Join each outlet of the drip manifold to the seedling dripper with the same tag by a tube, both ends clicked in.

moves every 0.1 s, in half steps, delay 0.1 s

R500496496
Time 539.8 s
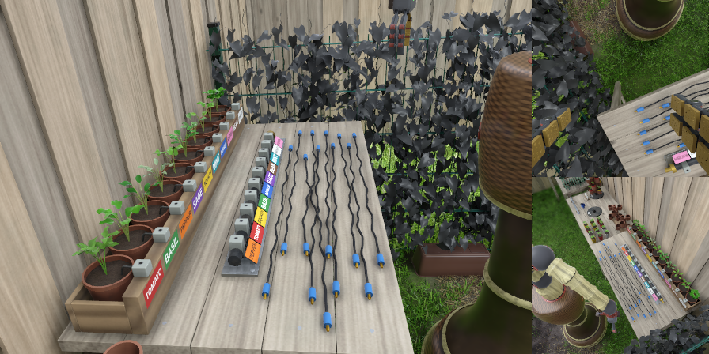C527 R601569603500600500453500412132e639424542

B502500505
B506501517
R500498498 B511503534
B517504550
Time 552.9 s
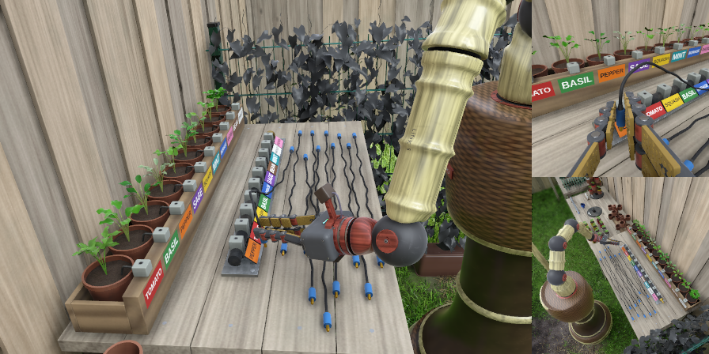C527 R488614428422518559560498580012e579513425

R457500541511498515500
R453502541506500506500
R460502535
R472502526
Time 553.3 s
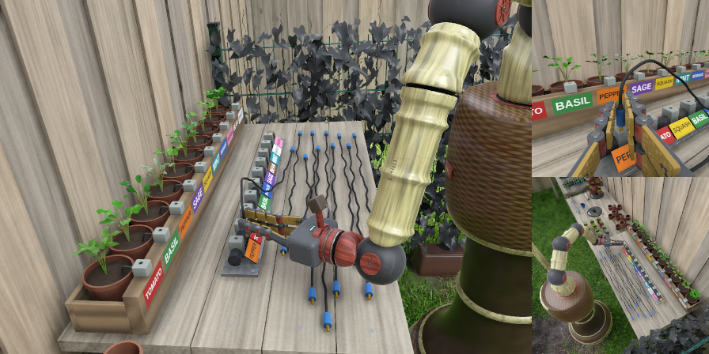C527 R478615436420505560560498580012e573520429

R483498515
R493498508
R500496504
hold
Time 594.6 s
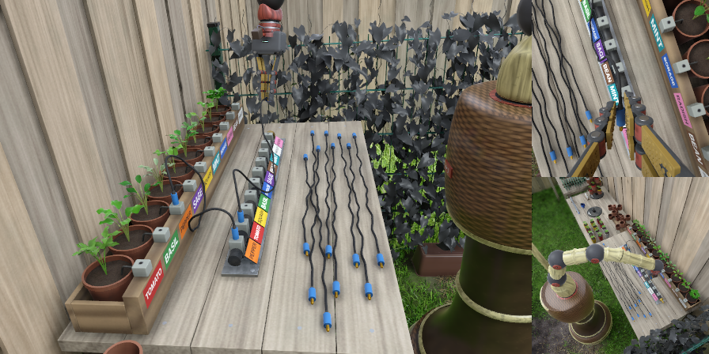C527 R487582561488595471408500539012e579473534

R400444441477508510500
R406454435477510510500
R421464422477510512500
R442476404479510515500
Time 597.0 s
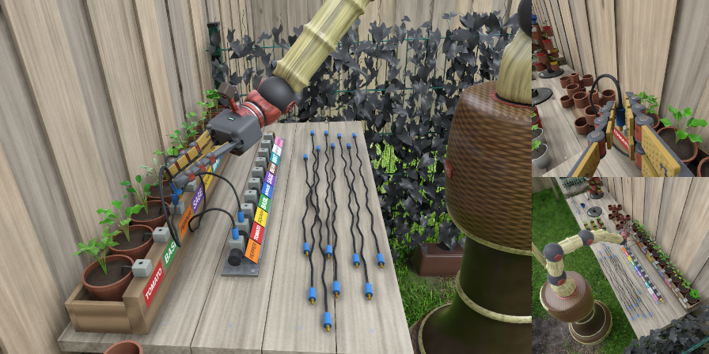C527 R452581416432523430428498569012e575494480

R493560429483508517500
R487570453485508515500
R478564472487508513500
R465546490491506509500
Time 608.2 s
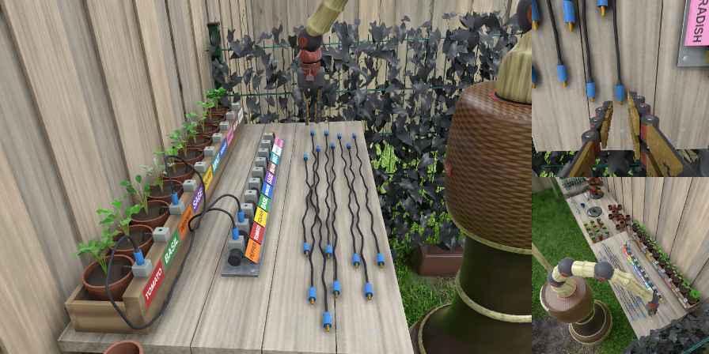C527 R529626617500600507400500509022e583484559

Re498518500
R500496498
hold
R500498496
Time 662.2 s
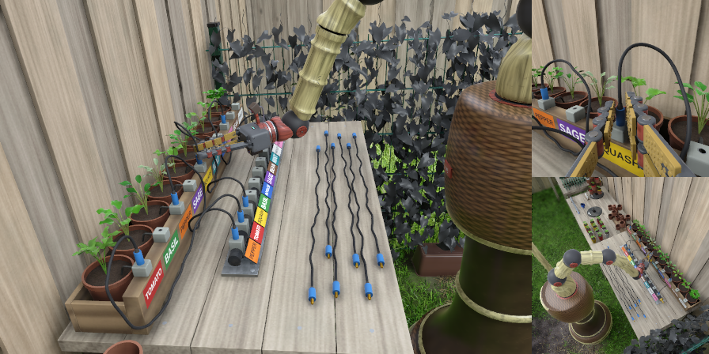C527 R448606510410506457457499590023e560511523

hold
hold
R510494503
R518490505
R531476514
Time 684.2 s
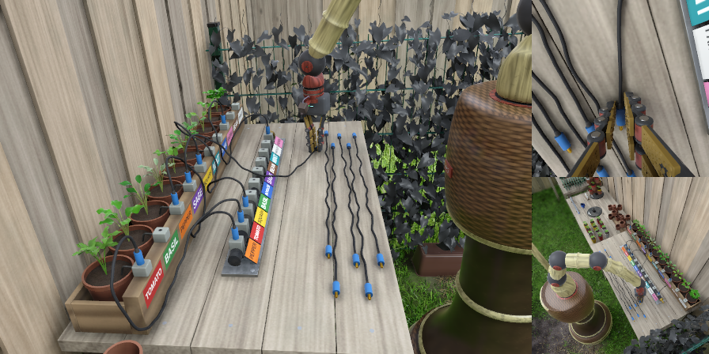C527 R529637579503600506411500545012e581486538

R500476494498502502500
R493458487489506507500
R488446477477510512500
R480438463462518522500
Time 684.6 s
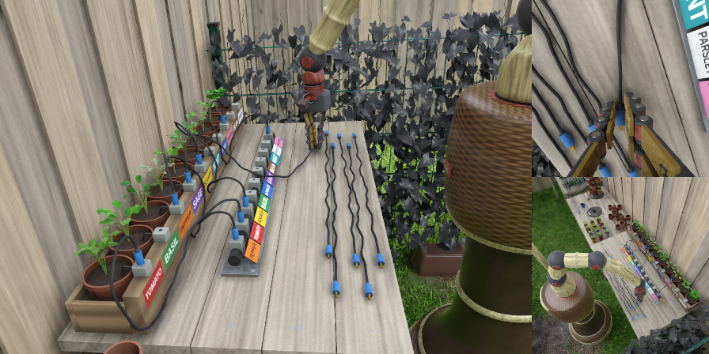C527 R528631577500600501412500548012e584481538

R473436448450524529500
R464436439443526540500
R458438433441528546500
R457446431440530552500
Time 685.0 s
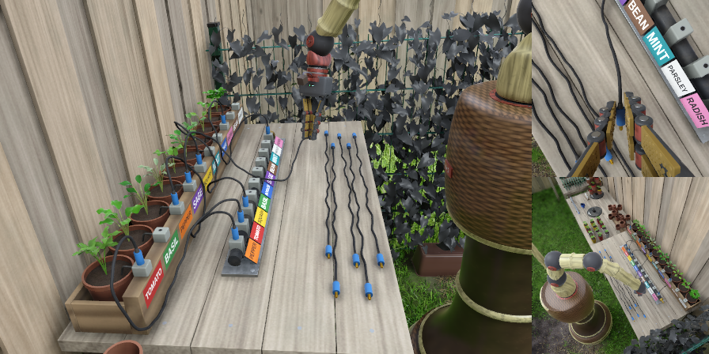C527 R522619566476592470421500562012e593477542

R455454429442532556500
R453470427446532558500
R451484427452532561500
R451498425456532563500
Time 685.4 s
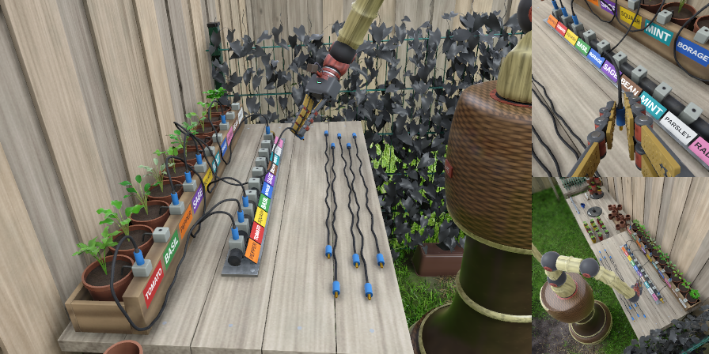C527 R512611551437558449437500577012e597487545

R449504426460532563500
R446508432470526554500
R444508440479520541500
R441506450488512525500
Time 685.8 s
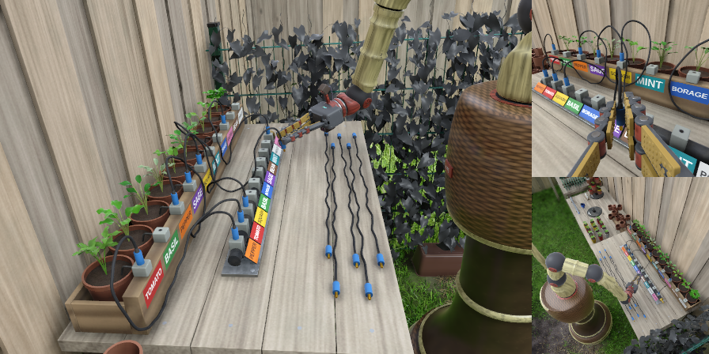C527 R500613537413515454453498588012e591508541

R441506458493508514500
R446504468
R458504475
R471500484
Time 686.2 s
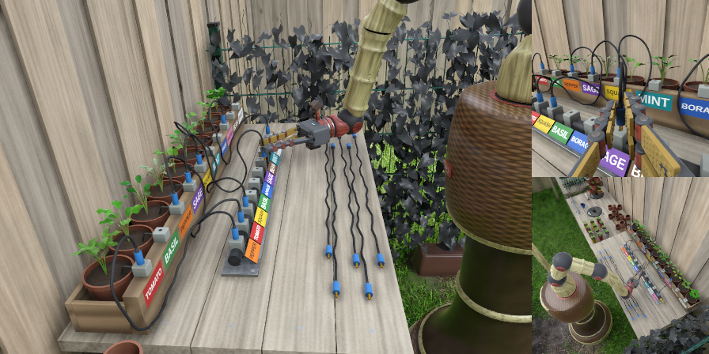C527 R488614529410505457457499590012e584515536

R485498489
hold
hold
hold
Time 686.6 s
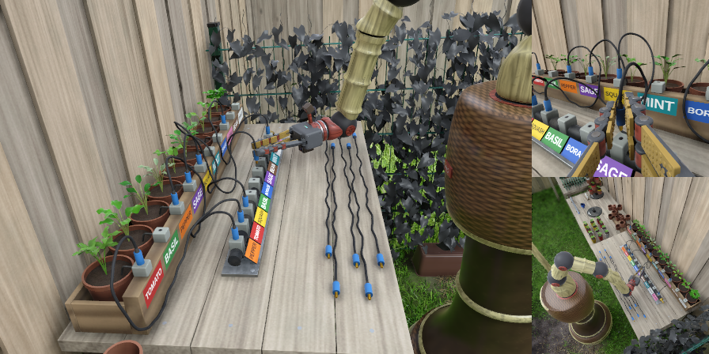C527 R485615527410505458457499591012e583515535

hold
R500498498
R500498496
R500496494
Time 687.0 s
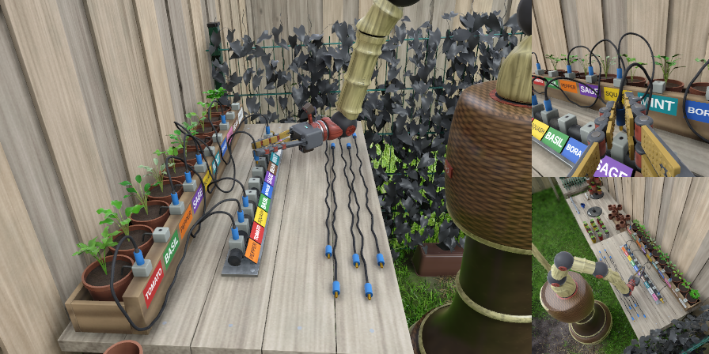C527 R484615527410505458457499590012e582515535

hold
R502496498
hold
hold
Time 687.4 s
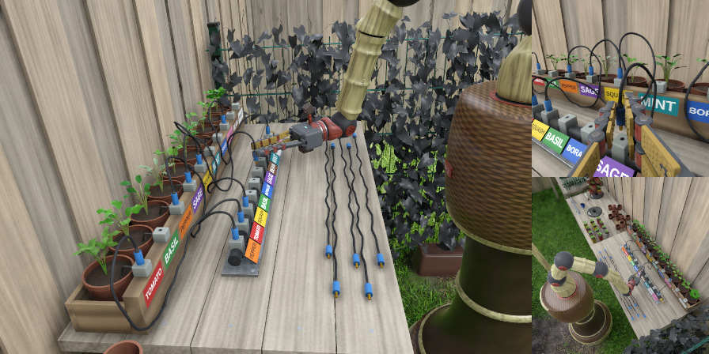C527 R484615527410505458457499590012e582515535

hold
hold
hold
R502502498
R502506498
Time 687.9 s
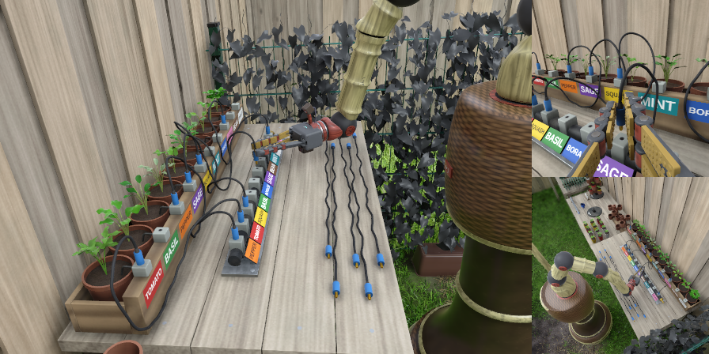C527 R484615527410505458457499590012e582515535

R502512498502500500500
R502514498
R504516498500500498500
R504514498500500498500
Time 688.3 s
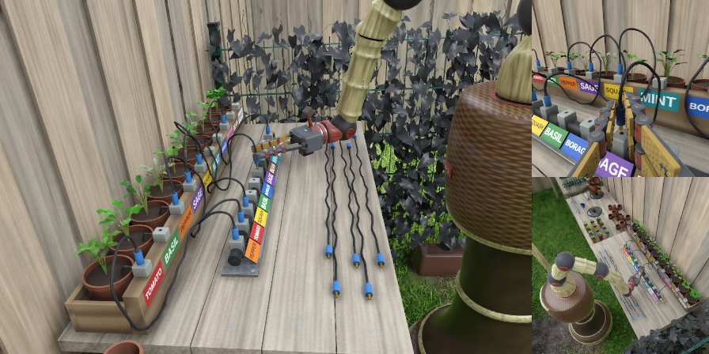C527 R485618527410506457457498590012e582518535

R504512498
R504512494
R504512494500500496500
hold
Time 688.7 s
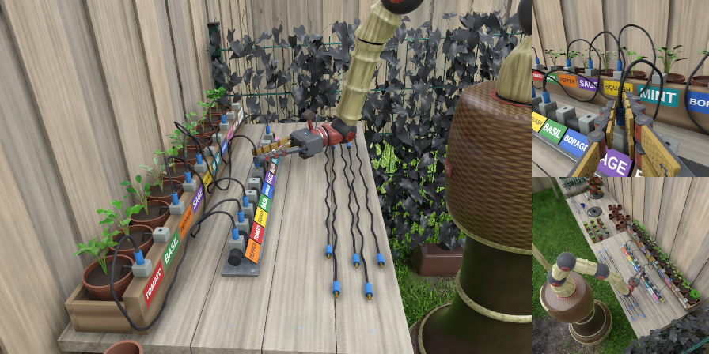C527 R485620527410505458458498591012e581520535

hold
R506516494
R507524492502498494500
R507532492503500492500
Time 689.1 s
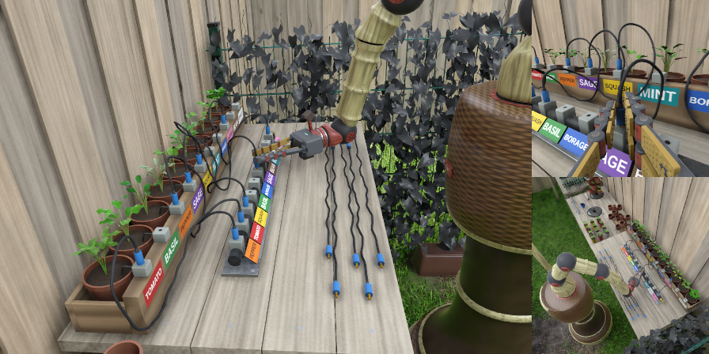C527 R485621527410505458457498590012e581521536

R509536493501500490500
R509532493
hold
hold
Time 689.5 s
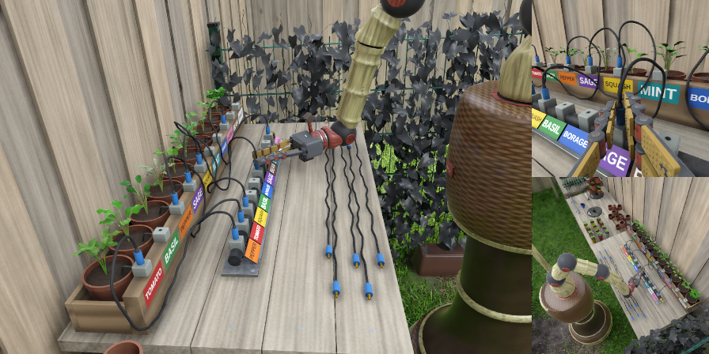C527 R485622527410505457457498590012e580522536

R509528493
R506514494500500494500
R502502496500500498500
R502496498500500500500
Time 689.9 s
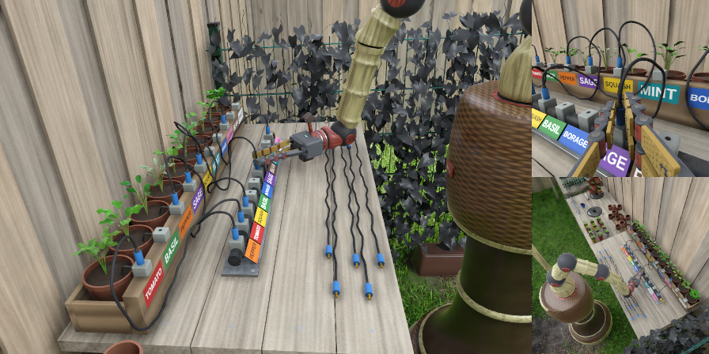C527 R485622527410505457457498590012e580522536

R500492498
hold
R502496498
hold
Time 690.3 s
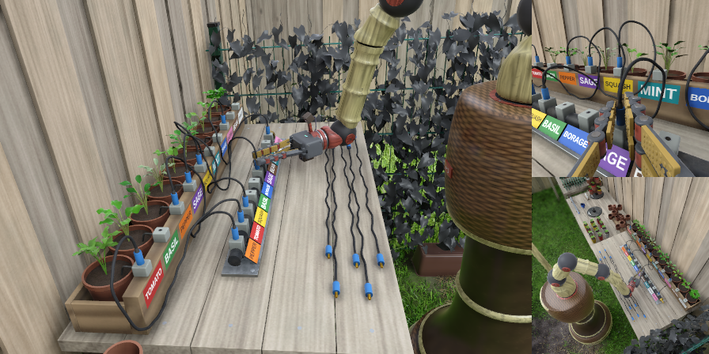C527 R484622527410505457457498590012e581521536

hold
R502496498500500500510
hold
hold
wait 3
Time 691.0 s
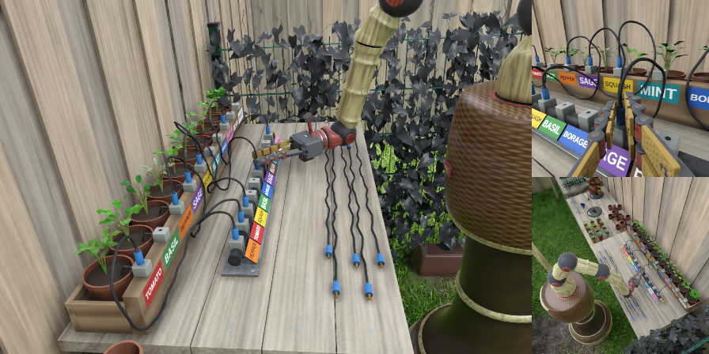C527 R485622527410505457457498590017e581521536

hold
hold
R504494500
R510492503
R523484510
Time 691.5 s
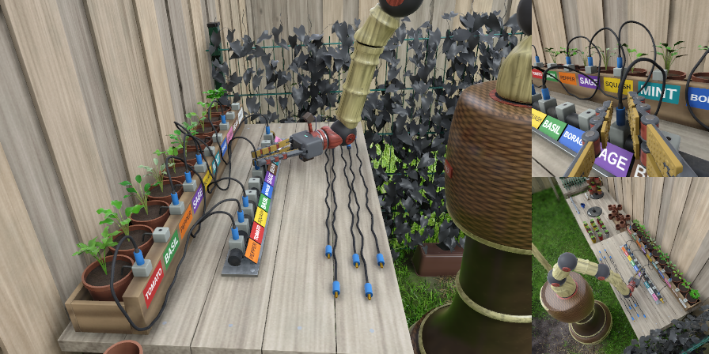C527 R485621527410505457457498590022e581521536

R539472517
R552458528502496494500
R560450536507492484500
R557450546516484471500
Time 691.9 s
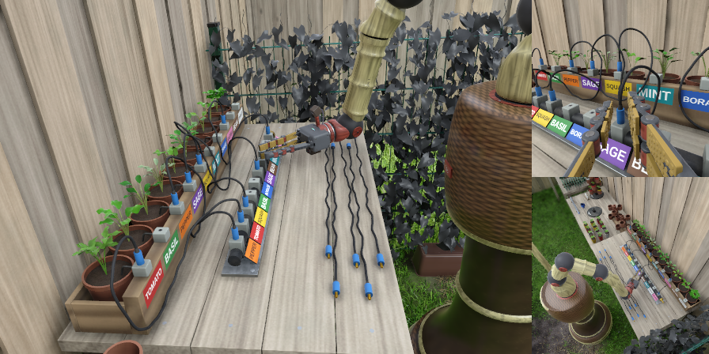C527 R493616532411509456456499590022e588510540

R553458552525474456500
R546466561534466444500
R542472565542464439500
R539476569550462439500
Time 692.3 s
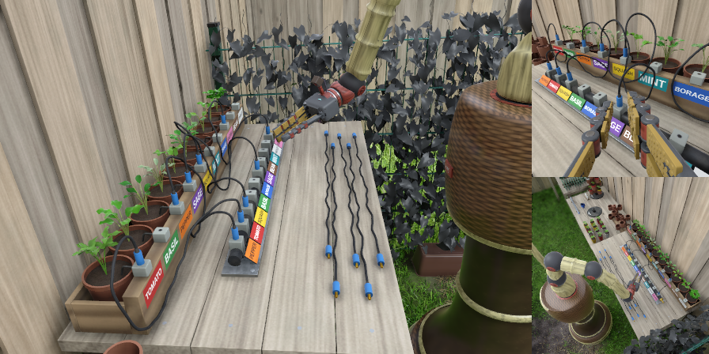C527 R504608543428545446440499580022e595486543

R539476571556462444500
R541478575556462450500e481442483
R544484583553462457500
R550496596548460465500
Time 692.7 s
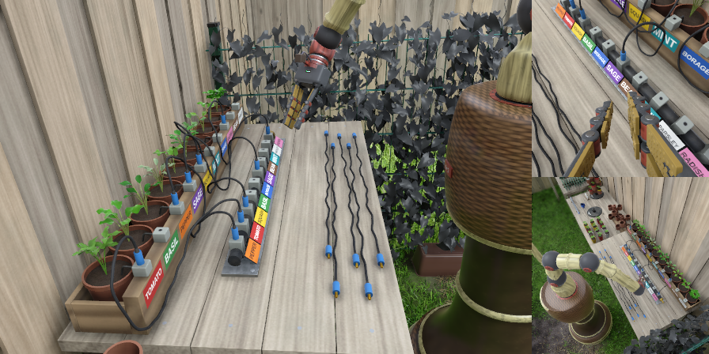C527 R513605558467584457421500561022e593472540

R557510606542460475500
R561520612533458482500
R562522614529458488500
R561526612529458492500
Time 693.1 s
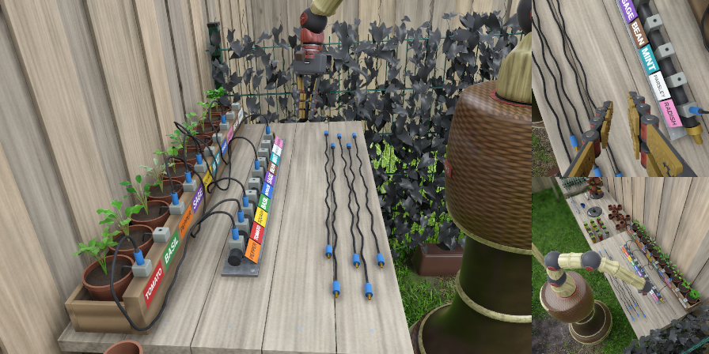C527 R524607580491597475406500535022e591473546

R557532606528458494500
R554540596528458494500
R546548583528460496500
R537550569526464498500
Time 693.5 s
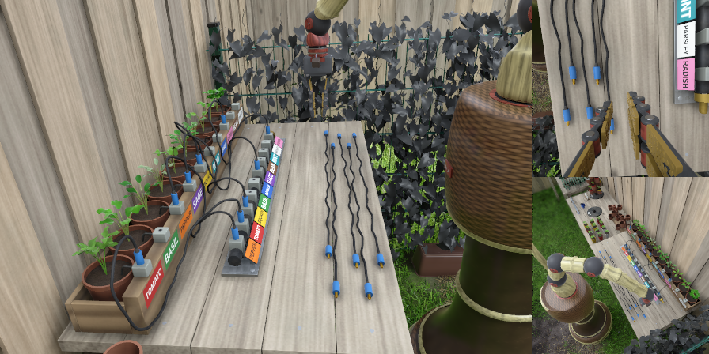C527 R536615602499600493400500506022e592478552

R527546550522472499500
R518536533518480501500
R511526517510488501500
R506512506506494500500
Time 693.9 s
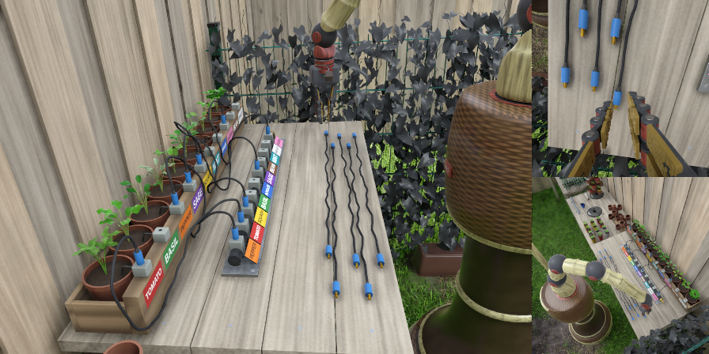C527 R541625612500600506401500488022e592482554

R502502502
hold
hold
hold
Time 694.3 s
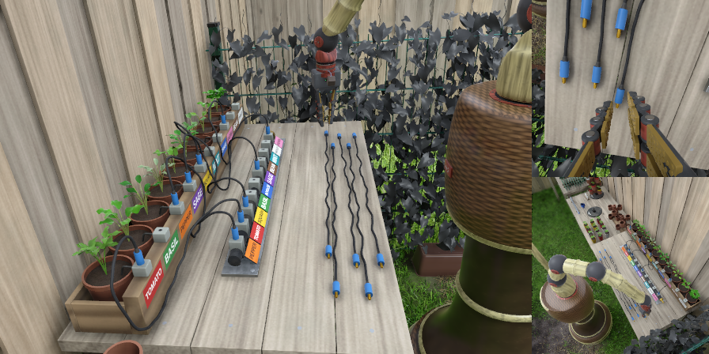C527 R541626613500600507401500487022e592483554

R500502496500508500500
R501510492500516502500
R501520484500526502500
R501528480500532500500
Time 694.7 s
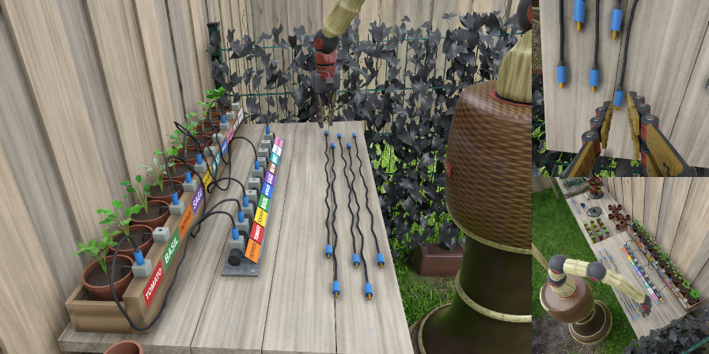C527 R541629612500600507400500498022e592484554

R501530482500526500500
R501528486500516500500
R503522490500508500500
R502514494
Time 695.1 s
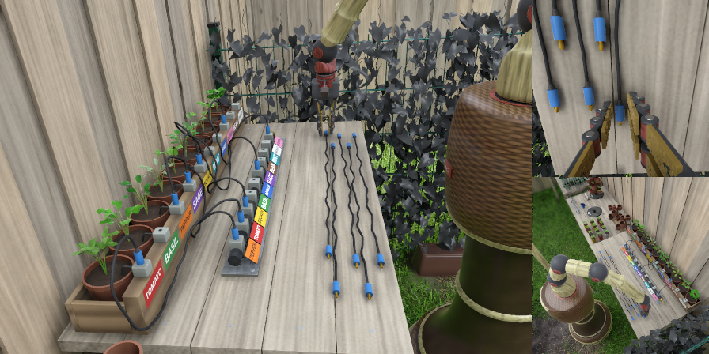C527 R541635609501600507401500511022e590488554

R502508496
R502504498
hold
hold
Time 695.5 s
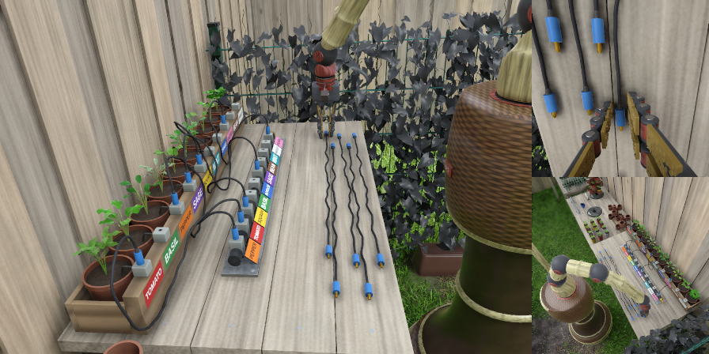C527 R541636609501600507401500512022e589489555

R502500498500500500478
hold
hold
hold
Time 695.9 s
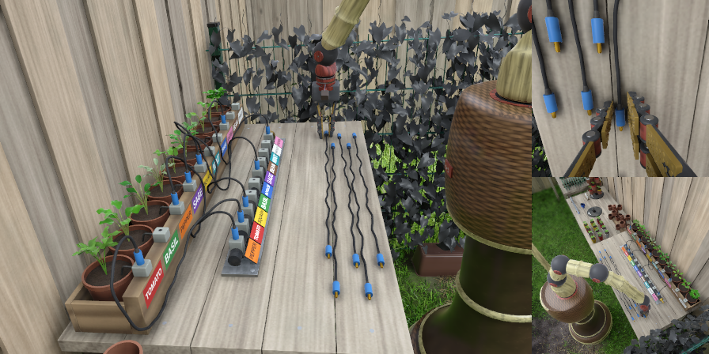C527 R541637609500600506401500512016e589489555

hold
hold
hold
hold
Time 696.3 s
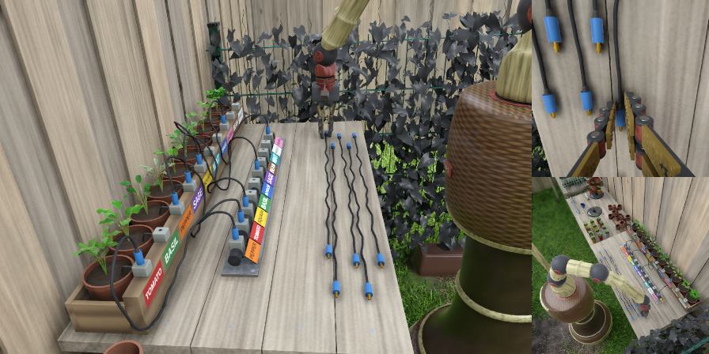C527 R541637609500600507401500512012e589489555

hold
hold
R502494496
R502486496
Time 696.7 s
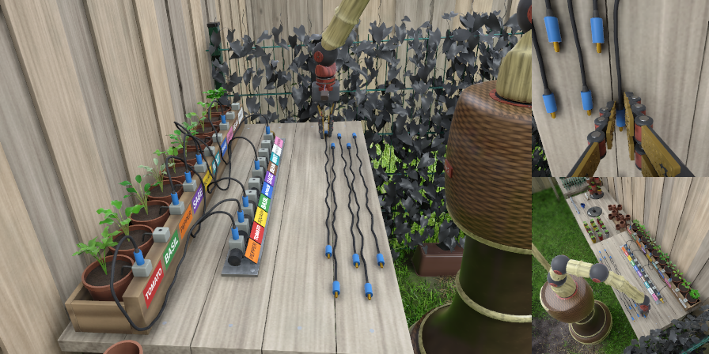C527 R541637609501600507401500512012e589489554

R498472496496504502500
R491460491488512503500
R483456483476524504500
R472460474461534507500
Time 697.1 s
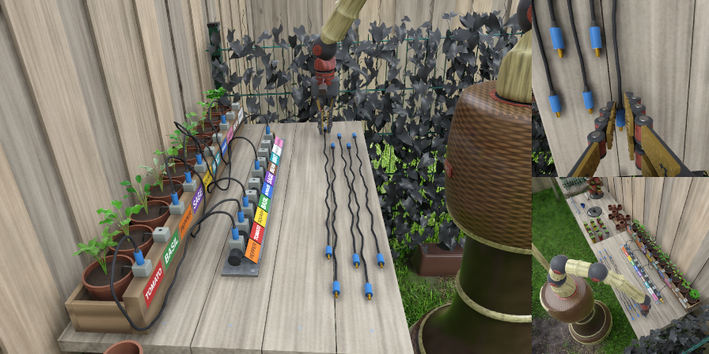C527 R539630607499600498402500521012e590486555

R462466469453542515500
R456472467448550523500
R454474465448552529500
R454472463448550535500
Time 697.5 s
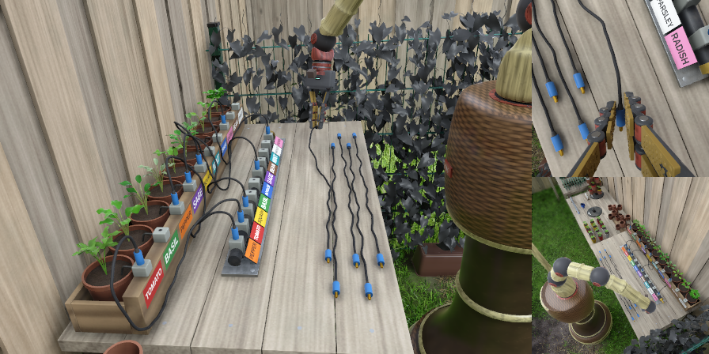C527 R530625600480592467414500552012e593489563

R452470465449546541500
R452472465451542547500
R452474465450538553500
R452472467452534557500
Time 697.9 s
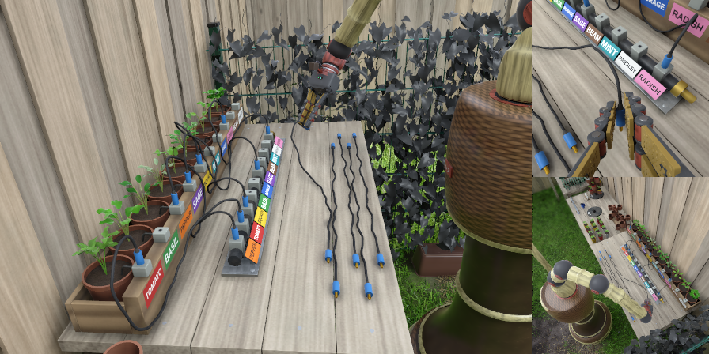C527 R519619593443565450434499575012e599497569

R452472467456532559500
R452472469462530562500
R450478469468526556500
R446484468477522545500
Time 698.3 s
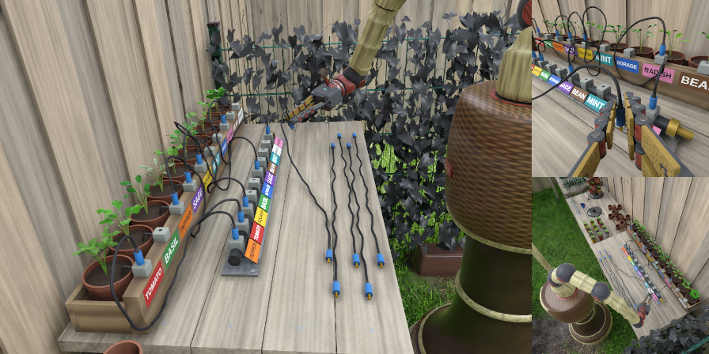C527 R509614587415521452451499587012e599512571

R440492466484516529500
R438498464493508516500
R444502466497504508500
R452502473
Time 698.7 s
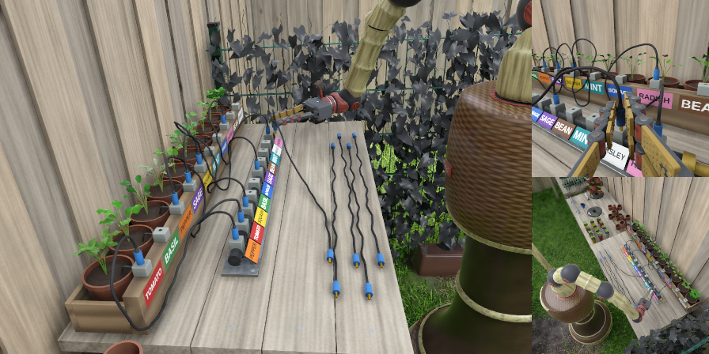C527 R496614580410506457457498590012e592520567

R465500480
R481498487
R492498493500500500500
hold
